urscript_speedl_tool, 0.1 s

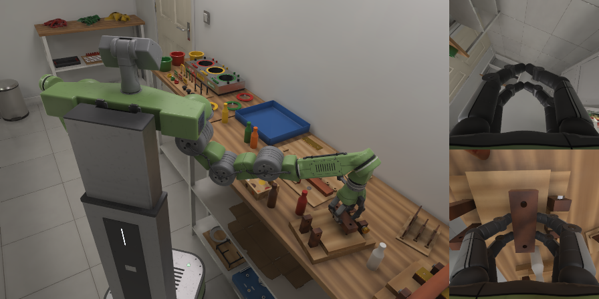R 464 858 784, 0 100 2, 95 -1 31, 32, tips 19 -24 145, 18 25 145, -18 25 145, -18 -24 145. L -746 775 1394, -20 71 68, -73 35 -59, 0, tips 18 8 146, 18 -5 146, -18 -6 146, -18 7 146. Base. Camera 961, 2 59 80, 100 -4 0

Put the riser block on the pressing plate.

speedl(in_tool([0.005, 0.008, 0.000, 0.00, 0.00, 0.00]), a=5) # right
rq_move(219) # right
set_thumb([0.000, 0.000, 0.000]) # right
set_index([0.000, 0.000, 0.000]) # right
set_middle([0.000, 0.000, 0.000]) # right
set_ring([0.000, 0.000, 0.000]) # right
speedl(in_tool([0.000, 0.000, 0.000, 0.00, 0.00, 0.00]), a=5) # left
rq_move(255) # left
set_thumb([0.000, 0.000, 0.000]) # left
set_index([0.000, 0.000, 0.000]) # left
set_middle([0.000, 0.000, 0.000]) # left
set_ring([0.000, 0.000, 0.000]) # left
set_base([0.000, 0.000, 0.00])
